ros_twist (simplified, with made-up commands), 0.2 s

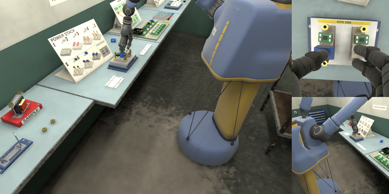R 744 -139 947, 14 -5 -99, -44 -90 -2, 46, tips 0 -34 175, 15 34 178, -15 35 178. Base. Camera 751 1184 1579, -10 -77 -63, -99 11 3

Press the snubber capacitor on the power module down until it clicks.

twist: {linear: {x: 0.004, y: 0.001, z: -0.026}, angular: {x: 0.00, y: 0.00, z: 0.00}}
gripper: {position: 0.049}
thumb: {thumb_x: 0.000, thumb_y: 0.000, thumb_z: 0.000}
index: {index_x: 0.000, index_y: 0.000, index_z: 0.000}
middle: {middle_x: 0.000, middle_y: 0.000, middle_z: 0.000}
cmd_vel: {linear: {x: 0.000, y: 0.000}, angular: {z: 0.00}}
